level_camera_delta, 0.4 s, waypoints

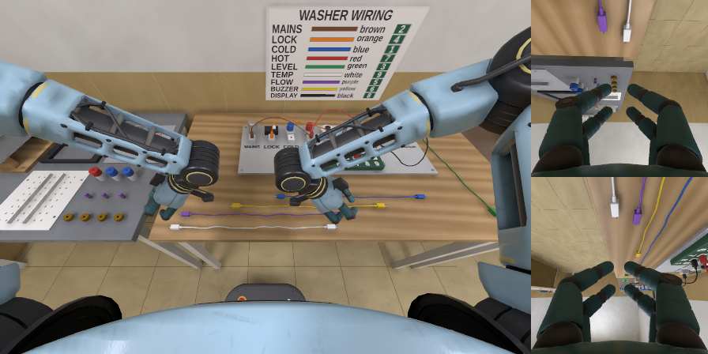R 210 423 208, 73 69 -1, 2 0 100, 13, tips 19 -15 130, 19 14 129, -19 15 129, -19 -14 129. L -278 413 213, -71 70 -1, 2 0 -100, 20, tips 19 18 131, 19 -18 131, -19 -18 131, -19 18 131. Base. Camera 561, 0 81 58, 100 0 0

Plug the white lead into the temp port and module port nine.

R502560492500500499507t500497502i500504502m500503502r500496502 L490570486500500502501i500499500m500501500r500499500 B500501500
